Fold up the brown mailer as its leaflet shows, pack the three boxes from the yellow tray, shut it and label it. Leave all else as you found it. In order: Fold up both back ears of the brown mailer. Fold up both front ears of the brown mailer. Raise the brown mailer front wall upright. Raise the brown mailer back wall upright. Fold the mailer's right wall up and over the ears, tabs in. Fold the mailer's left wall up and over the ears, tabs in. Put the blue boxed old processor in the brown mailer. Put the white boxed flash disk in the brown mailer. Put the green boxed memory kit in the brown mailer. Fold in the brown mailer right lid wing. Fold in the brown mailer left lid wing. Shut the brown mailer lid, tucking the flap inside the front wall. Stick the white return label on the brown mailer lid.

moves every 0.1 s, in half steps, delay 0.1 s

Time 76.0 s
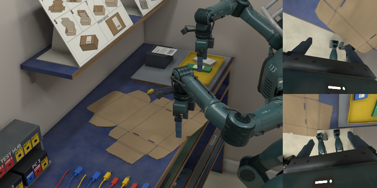C531 R554710656500600499527500596110e599666715 L526729568500600500526500596110e562684504

hold
B500501499
B500504497
B500508494
B499513490
B499517487
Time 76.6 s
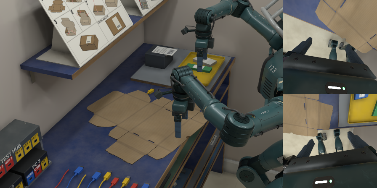C531 R554710655500600499528501596110e600666713 L524729567500600500527500596110e559684502

B499520485
B499524482
B499527479
B499530477
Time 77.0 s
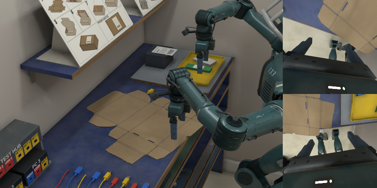C531 R554710650500600499533501594110e603666705 L520729564500600500532500595110e551684497

B499532476
B499534474
B499536472
B499538471
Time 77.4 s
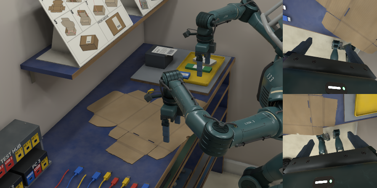C531 R554710643500600499540501592110e607666694 L514729560500600500539500592110e539684491

B500538471
B500538471
B499538471
B499538471
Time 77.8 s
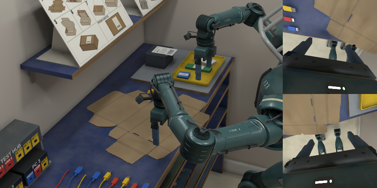C531 R553711635500600499548501588110e610666681 L506729556500600500547500588110e525684485

B499537471
B499535473
B499533475
B499531476
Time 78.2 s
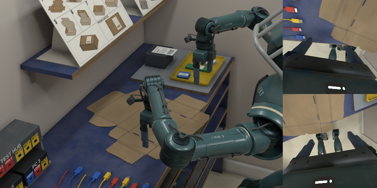C531 R551710628500600499555500583110e613666669 L498729553500600500555500584110e511684480

B499528478
B499525481
B499522483
B499519486
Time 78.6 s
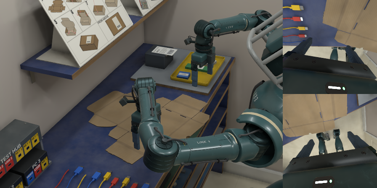C531 R550710622500600499560500580110e614666660 L492729551500600500560500580110e501684477

B500515489
B500510492
B500506495
hold
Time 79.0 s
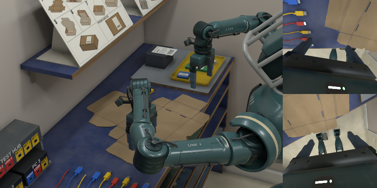C531 R549710620500600499563500578110e614666656 L489729550500600500562500578110e497684477

hold
hold
hold
hold
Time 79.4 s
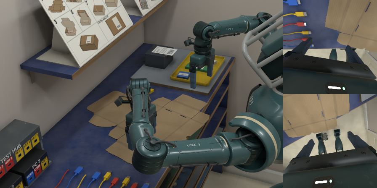C531 R549710620500600499563500578110e614666656 L488729550500600500562500578110e497684477

hold
R499500498498500501500
R497502490494502501500
R496504482490506503500
R495506471486508502500e501502502
R493506461479510503500e504502503
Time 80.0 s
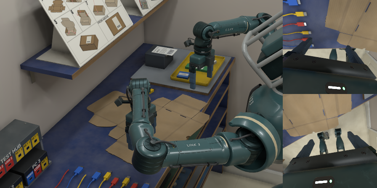C531 R548711617499600494565505576110e614667656 L488729550500600500562500578110e496684477

R491504453474514506500e504506505
R489502445469518504500e503510505
R489496436464520504500e503510505
R488490428459524502500e503512507
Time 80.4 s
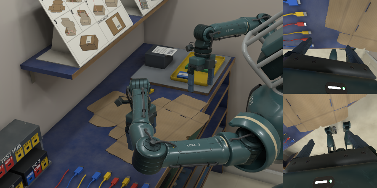C531 R546712606494596474573522565110e614668657 L489729550500600500562500578110e496685477

R486484425453528498500e503514507
R484476421447532497500e503514507
R482466422443536492500e507516510
R480452425438540487500e507518510
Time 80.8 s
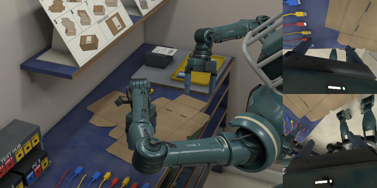C531 R543707589486582444585539536110e615671659 L488729550500600500562500578110e496684477

R474444433434544483500e507520510
R469436440430548478500e507520510
R464428453426550471500e507520510
R459424471423550464500e507522510
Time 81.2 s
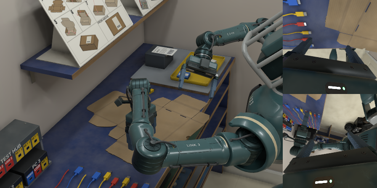C531 R538697577473554420593535492110e616674660 L488729550500600500562500578110e496685477

R453426489421550460500e507522510
R448432507418552455500
R442442528418554449500
R438454547416554445500
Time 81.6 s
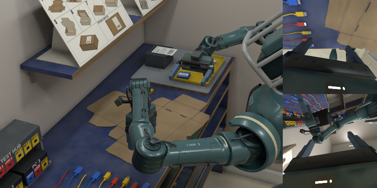C531 R526679575447511416582480446110e618679662 L488729550500600500562500578110e496684477

R437468563412554442500
R437484577410554441500
R441496589407552440500
R447504597402552440500
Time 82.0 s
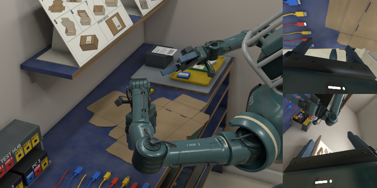C531 R513674589418493443537418457110e619684664 L488729550500600500562500578110e496684477

R457514600400552439500
R471528596399552442500e498510501
R484542592401554446500e498508501
R500556582404556448500
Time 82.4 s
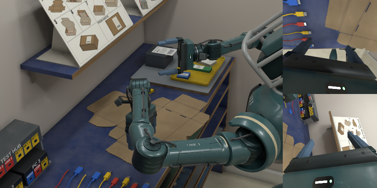C531 R505679610402505482491403524110e619686664 L488729550500600500562500578110e496684476

R514566571409556450500
R529574559415554452500
R540576550422556453500
R551574537429556454500
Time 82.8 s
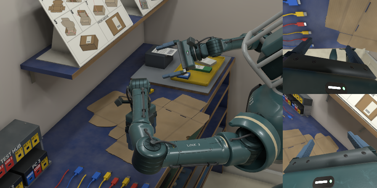C531 R508691624406533506484440578110e618689665 L488729550500600500562500578110e496684476

R560570524439554456500
R566564517446552457500
R570558513454550460500e495506498
R572550507461548461500e496510500
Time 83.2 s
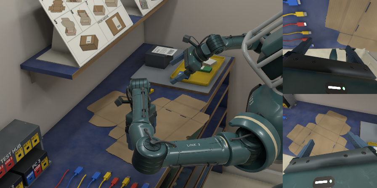C531 R523708630431570517513490599110e618690665 L488729550500600500562500578110e496684477

R572540503469544464500e496510500
R569530500475538466500e497502499
R564524498481534469500e497500499
R558516501485530474500e497504499
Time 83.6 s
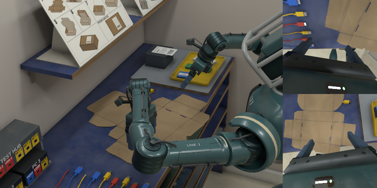C531 R537715630454587517540503592110e618691665 L488729550500600500562500578110e496684477

R551512500489526477500e495506498
R544510499492522479500e495504498
R535506499494516483500e497502499
R527504500496512487500
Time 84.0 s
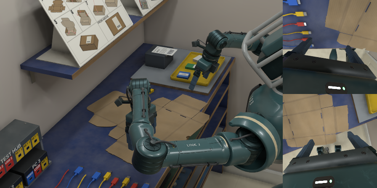C531 R549718630475596516559502581110e617693665 L488729550500600500562500578110e496685476

R518502500498508492500
hold
R503500501499500498500
hold
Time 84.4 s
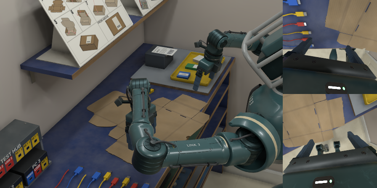C531 R552718630481597515563500578110e617692665 L488729550500600500562500578110e496685477

hold
hold
R460528528498502501488e502486499 L473516544506498504488
R420554559496506502475e491486495 L442532588510496506475
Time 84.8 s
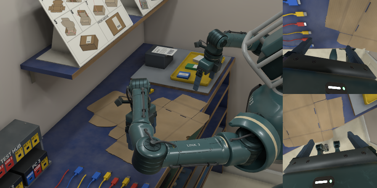C531 R552719630481597515563500578110e618691665 L488729551499600500562500578110e496685479

R404566577496508502500e477510493 L430542607511496508500
R405566575496506502472e461526488 L431542606511496508473
R405566570496504502500e454526482 L431540606513496509500
R403568571496504502478 L430540609513494509479e493520592
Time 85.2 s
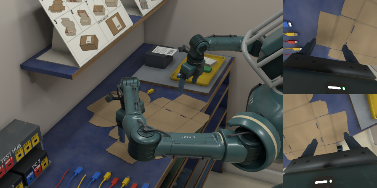C531 R532733646482598512567503575078e610695662 L473737573494599508560498580077e492687498

R404566573496506502500 L430538607513494509500e499520594
R410560568497506504500 L437536599513496509500e504522591
R445542542 L459528562508498507500e505516562
L484508523
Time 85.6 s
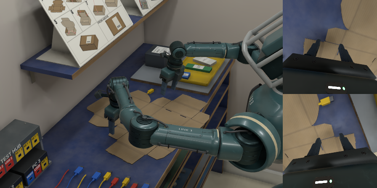C531 R513747660482598510569506572060e598699655 L459745594488598516557494582061e493691516

R496498502 L499496503
hold
hold
hold
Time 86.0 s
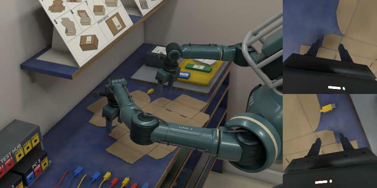C531 R512747661481598510569506572060e598699655 L459745595486598516557494582061e493691516

R497522495 L490510489500498500500
R493542490 L482524482
R493546490 L484532485
R495534494 L496532495
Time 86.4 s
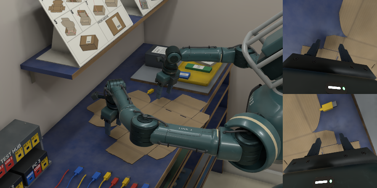C531 R512753659481598510569506572060e597703655 L456749593486598516557494582061e492693514

R497520495 L503530501
R495510494 L503526501
R489508486 L502518504
R482508477 L503510507
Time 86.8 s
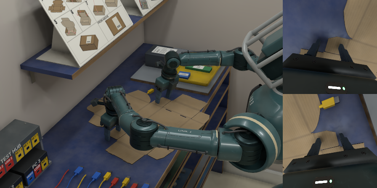C531 R511756659481598511569505572061e596703654 L457754593486598516557494582061e492695515

R478508473 L508510512
R479506475 L512508516
R483506479 L513506518
R492504488
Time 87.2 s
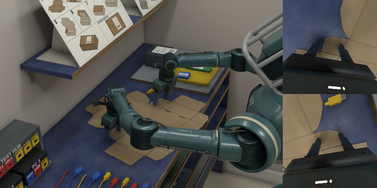C531 R508756655482598512569504572061e592703651 L457754594485598515556496583061e492695516

R494498492 L506498508
R494490492 L506492508
R494482492 L506484508
R496476491496498502493 L508476507504500498493
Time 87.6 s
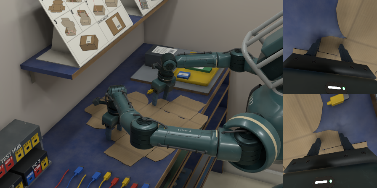C531 R508755655482598512570504572061e592703651 L457753594485598515556496583061e492695516

R496474491 L508472507
R494470487497498504485 L510470511504502498490
R491464482497496504500 L512464516503504496500
R485462474494494505490 L519462522506508495490e503480505
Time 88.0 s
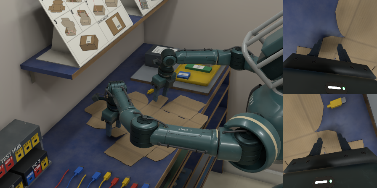C531 R508749655482598512569504572047e592700651 L458747594485598515556496583048e493692516

R481464469491490509500 L523464524513510494500
R475468463487486515491 L528468531518514491491
R476476465482482522500 L528476531524516486500
R476488465475482526500 L528488531531518481500
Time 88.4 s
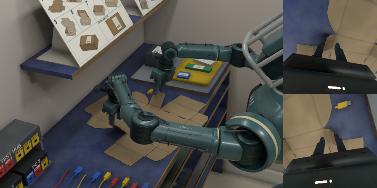C531 R504740650474596505563513577030e593698652 L462738598490596525562487577031e492690514

R475500463471484527500 L531498532532516478500
R471512458473486526500 L533510535532512478500
R473532462479490521500 L533530535525508483500
R475550466485494514500 L528548531518506487500
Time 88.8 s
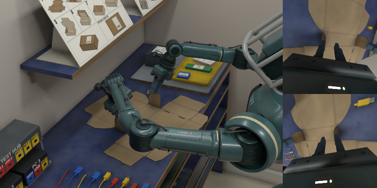C531 R499737642455588485549539578029e597705654 L468735605506588547566461564030e491696510

R479564475494498505500 L522566523506504495500
R480540476502500504500e491514491 L518542524504500503500e502512508
R489536481512502497500e488502488 L517536516496496511500
R490538489516506492500e482496486 L511538513489494514500
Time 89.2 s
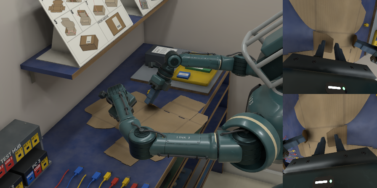C531 R495748637452586482546542578030e595710652 L472746611508586551567458561031e492700512

R493532495514506493500 L505532506488496512500
R497522499508504494500 L501524502493498508500
R500516500505502496500 L500514500
R500510500501500497505 L500510500497498499505
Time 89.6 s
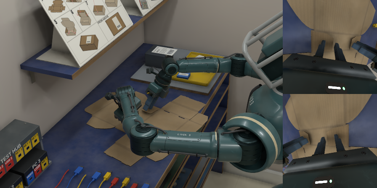C531 R494752636455589492551533580030e592709650 L473751612499589546568467565030e492699514

R503490501498500496500 L499490498496500497500
R507470510497500495506 L495468494494500496510
R518454523504502494500 L482452480492498502500
R528454535511506490504 L472454465488494508514
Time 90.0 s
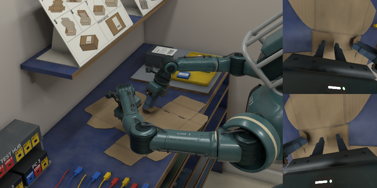C531 R494748637458590492552532580040e592706651 L472747611500590543567469567032e492696515

R535474545515510486500 L461474456484490512500
R541494544517512485503 L465494450483488515503e498472487
R559504512512510488500 L500504440485490510500
R576502474505508491503 L542500431488492503503
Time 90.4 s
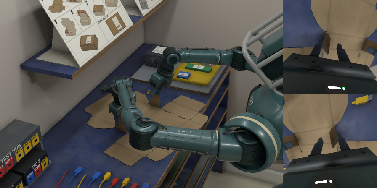C531 R503744645466594505560517578047e596701654 L466742601488594532564483574048e492691510

R586502457502506490500e548498530 L559500425491494500500
R587506456500506491503e550494529 L560502422493496499503
R589508459500506491500 L558506421493496499500e505492433
R591508463500504491503 L557508419491494500503
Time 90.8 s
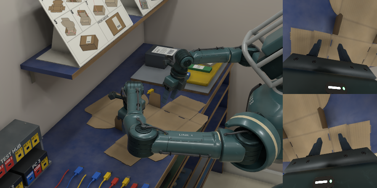C531 R519744638471595508564513576053e604701659 L476742587487596526562487578054e491690498

R590506461500504491500 L555504420491494500500
R592510460500506491504 L554508418490496498503
R591508463500506491500 L554508418493496499500
R585508465498504492500 L550506425493496499500
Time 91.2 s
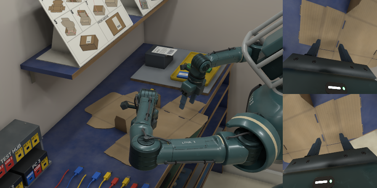C531 R541746629478597510568508573060e616701664 L490744567486597519558492581060e494690480

R553506477 L533504453
L512502483
R502502499499500498500
R500500500 L498500501
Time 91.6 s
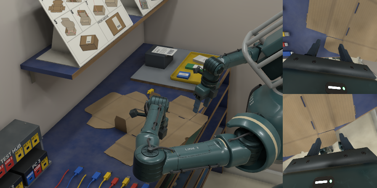C531 R550747625481598510569506572060e619702665 L496745559486598517557494582060e496691475

hold
hold
R499524498 L507524505500498500500
R499546498500498500500 L514548511500496500500e493508519
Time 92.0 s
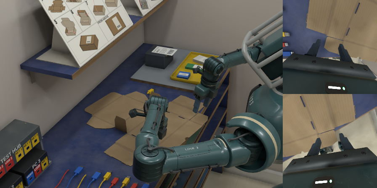C531 R550747625481598510569506572060e619702665 L495745559486598517557494582060e496691475

R497550499 L511550510e494510514
R496536497 L507536505e496508511
R497520495 L504520505
R497508493 L504508505
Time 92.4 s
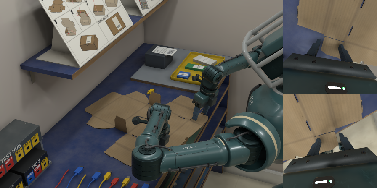C531 R549756624480598510569506573060e619706665 L498754561485598516555494583060e495692479

R492508488 L508506512
R489508486 L512506516
R492506488 L511504514
R495506494 L511502513
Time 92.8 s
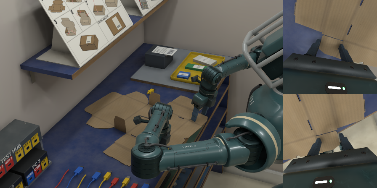C531 R548756622480598510569506572060e616706664 L498755562484598515555496583061e494692481

R498498496 L510496511
R498492496 L509488509
R495484494 L506480508
R494478492499500503493 L505478506504502498493
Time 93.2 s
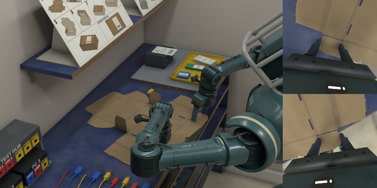C531 R548754623482598510569505572061e616706664 L499753563485598515555496583061e494692481

R494474492 L505474506
R495468489496498502486 L507470510503500496489
R490464485496496502500 L511466514505502496500
R484462477494494505490 L518462520507506497490
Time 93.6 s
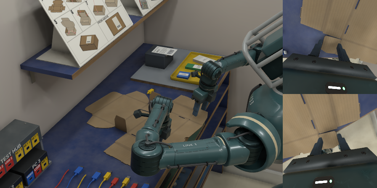C531 R548748622482598511568504573047e615702664 L499746563485598515556496583048e494689481

R482464471492490511500e492484497 L522462523513510494500
R481468469488486517491e505490502 L525468528518514491491
R483468473482484522500 L521470525525516488500
R482476471476484525500 L523476524530518483500
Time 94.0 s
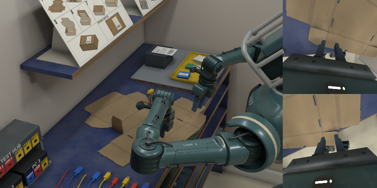C531 R544740616471596501560517578030e616701664 L504739568492596528563483576030e495689479

R477490467475486526500 L526492527532514480500
R474504464475488526500 L529504533531510481500
R475518466480492523500 L530518534526508485500
R477530471486496518500 L526528532520506490500
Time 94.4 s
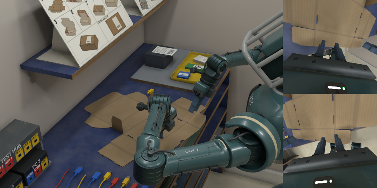C531 R539741609455587482548541578030e621708665 L510739575508587548565459564030e496694474

R479538475495498509500 L521538525510504497500e494512512
R482540477504500503500 L517540521503500505500e492502524
R488540484512504497500 L512540516494496512500
R490538489516506492500 L510536511489494514500
